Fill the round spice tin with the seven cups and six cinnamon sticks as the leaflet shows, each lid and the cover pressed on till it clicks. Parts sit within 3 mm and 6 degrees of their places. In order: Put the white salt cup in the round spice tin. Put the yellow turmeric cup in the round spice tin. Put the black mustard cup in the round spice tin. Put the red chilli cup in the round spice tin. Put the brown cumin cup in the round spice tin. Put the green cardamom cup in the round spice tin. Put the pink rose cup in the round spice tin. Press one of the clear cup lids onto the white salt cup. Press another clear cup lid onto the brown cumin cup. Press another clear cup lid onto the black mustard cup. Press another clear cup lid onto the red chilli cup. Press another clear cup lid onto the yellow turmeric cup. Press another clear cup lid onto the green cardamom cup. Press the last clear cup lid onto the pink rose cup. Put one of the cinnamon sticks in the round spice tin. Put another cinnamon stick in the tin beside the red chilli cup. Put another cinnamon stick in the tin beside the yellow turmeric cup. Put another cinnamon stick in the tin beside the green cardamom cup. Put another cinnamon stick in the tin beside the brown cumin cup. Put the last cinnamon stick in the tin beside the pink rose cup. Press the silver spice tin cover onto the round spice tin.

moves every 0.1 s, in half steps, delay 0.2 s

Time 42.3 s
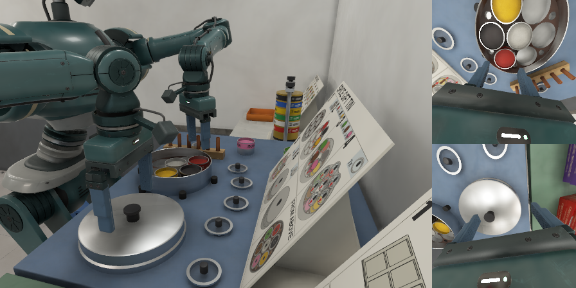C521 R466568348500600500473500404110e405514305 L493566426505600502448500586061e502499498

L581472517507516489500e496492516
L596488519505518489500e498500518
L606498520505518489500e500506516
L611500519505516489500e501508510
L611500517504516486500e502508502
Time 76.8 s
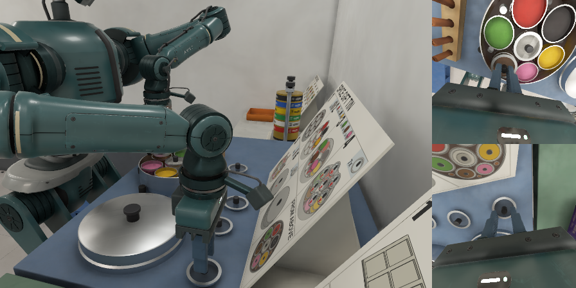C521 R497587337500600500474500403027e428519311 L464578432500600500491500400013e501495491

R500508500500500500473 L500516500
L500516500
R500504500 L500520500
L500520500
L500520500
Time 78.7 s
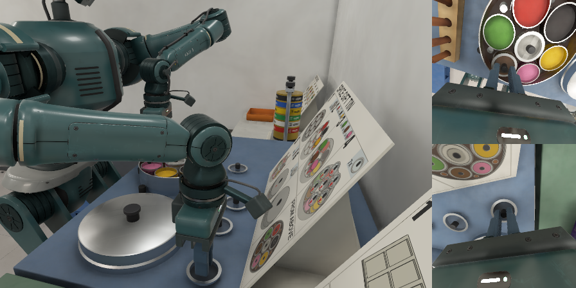C521 R497587338500600500474500403012e428519311 L464577432500600500491500400021e501495492

R490456569 L558484517499502494500
R488464587e527480513 L584490522499504492506e493496562
R486474599e536480518 L597496527499504490500e490500565
R484480601 L603500528499504490500e491508561
R484484603 L605502530499504490500e491512557
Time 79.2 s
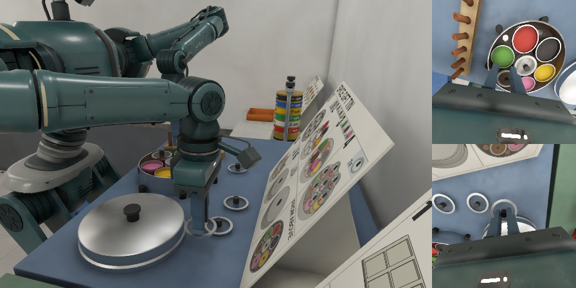C521 R494577357500600499474499403012e434515314 L482573437506600499488500401027e499493506

R486488601 L603504530499504492500e492516551
R486492605 L605504528499504490500e491512539
R484494603 L603506528499504490500
R484494603 L605504528499504490500
R484496603 L605506530499504490500
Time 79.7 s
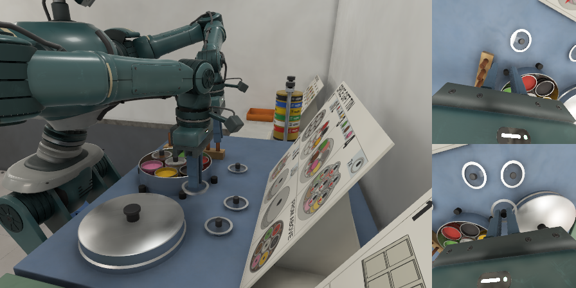C521 R490574385500600499474499403012e448512324 L510574446514599498485500401027e497497518

R485498597 L603506530497504490500
R488502585 L605506528497504490500e499510510
R491506561 L605506528499502490500
R494508536 L604504526499502490500
R498506516 L604506526497504490500
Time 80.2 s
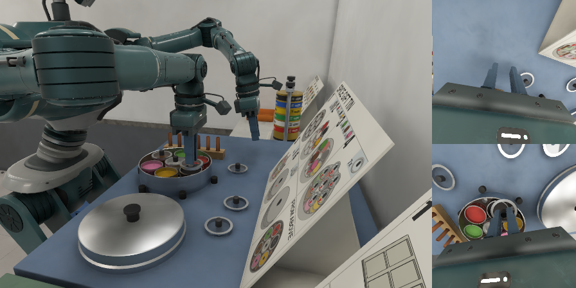C521 R487574409500600499474499403012e462512339 L539576455522597496481500402027e497501522

L603506528497504490500
L605506528497504490500
L606506526499504490500e513520473
L604508526499504490500e519522462
L604508526497504490500e517526460
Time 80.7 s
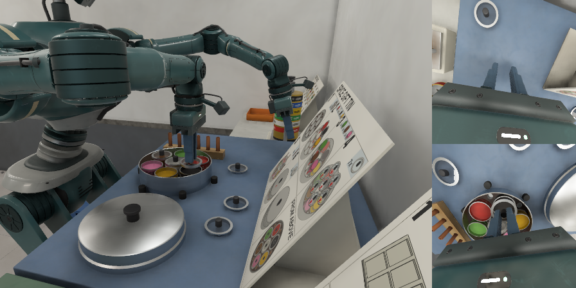C521 R487575411500600500474500403012e463512340 L567578463529595493478500402027e500508519

L600512524497504490500
L588512520497504490500
L563514513497502492500
L538512506499502494500
L518506500
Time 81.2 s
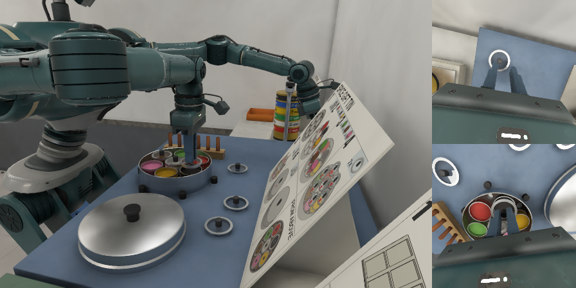C521 R487575411500600500474500403012e463512340 L590581470536593490475500403027e504517507

hold
L500500498498500498500
hold
hold
R500510500 L498518502
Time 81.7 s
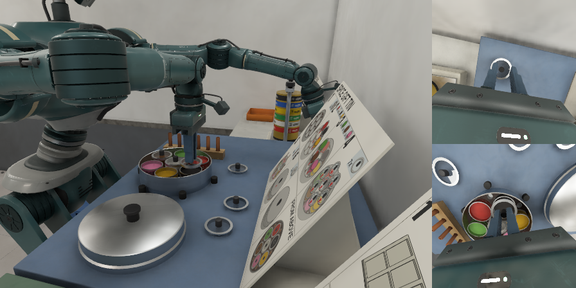C521 R487575411500600500474500403012e462512340 L592582470538592490474500404027e504518506

R500520500 L496536504
R500522502 L498538504
R500520500 L500526502
R498518500 L500516500
R500516500 L500508500500500500474
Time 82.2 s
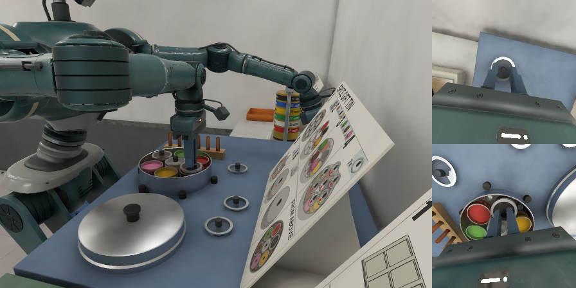C521 R487579411500600500474500403012e463515340 L592589471538592490474500403027e504522506

R500518500 L500504500
R498522500 L500506500
R498524500
L502504500
hold
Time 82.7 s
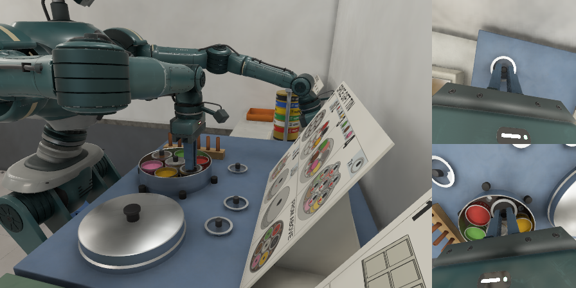C521 R486579411500600500474500403012e463515340 L592590471538592490474500403013e504523506

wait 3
R500512500
R500504500500500502510e500494500
R500502500500500502508
hold
hold
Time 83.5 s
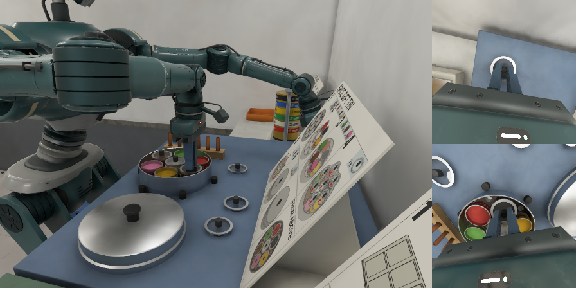C521 R486580411500600500474500403020e463514341 L592590471538592490474500403013e504523506

R500496500 L500502500
R500484500 L496492500
R502472498 L489480495
R511468493 L464468484
R526472485 L435466470e486448549
R552486470 L414468464e484442549
